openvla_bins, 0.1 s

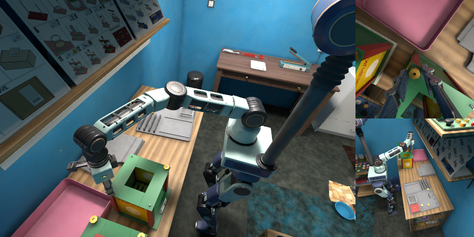R -264 266 701, -6 74 67, -49 -61 62, 33. Base. Camera 928, 7 -73 -68

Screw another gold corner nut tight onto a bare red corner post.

128 128 128 128 133 132 17 128 128 128
